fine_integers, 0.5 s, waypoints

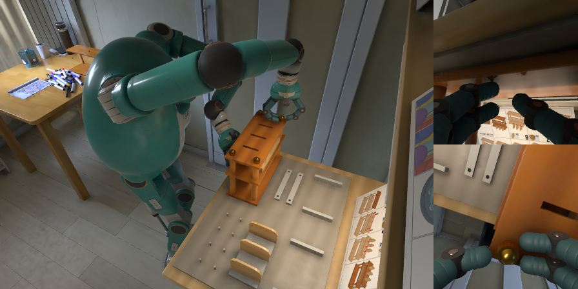R 481 -107 191, 1 1 -100, -100 6 -1, 24, tips 0 -21 129, 12 20 131, -12 20 131. L 360 -185 43, 47 -64 -61, 80 60 0, 12, tips 0 15 145, 12 -14 147, -12 -14 147. Base. Camera 323 -867 753, -6 75 -66, 100 4 -5
48100,-10743,19109,-21427,22705,28,2374,0,-2096,12918,1152,1993,13055,-1151,1982,13120,35998,-18486,4276,10225,20314,-5062,1220,0,1514,14534,1151,-1447,14655,-1151,-1386,14676,0,0,0

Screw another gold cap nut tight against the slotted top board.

47972,-10568,18909,-30424,7139,-82,2370,0,-2043,12952,1151,1991,13045,-1151,1930,13113,35947,-18483,3881,10252,20373,-5026,1439,0,1498,14512,1151,-1763,14785,-1151,-1417,14687,9,11,6
